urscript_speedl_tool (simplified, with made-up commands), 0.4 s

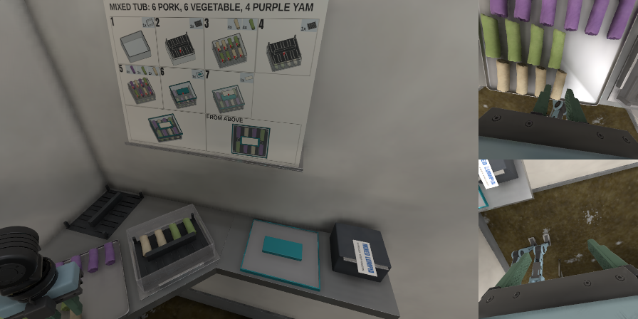R 410 365 62, 0 100 0, 97 0 -24, 110. L -366 534 197, 0 100 -1, 89 1 46, 28. Base. Head 14 35. Camera 1388, 0 57 82, 100 0 0

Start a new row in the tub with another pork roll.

right: speedl(in_tool([0.000, 0.000, 0.000, 0.00, 0.00, 0.00]), a=5)
right: rq_move(0)
left: speedl(in_tool([-0.001, -0.001, 0.014, 0.01, -0.02, 0.00]), a=5)
left: rq_move(190)
set_base([0.000, 0.000, 0.000])
set_head([0.00, 0.00])
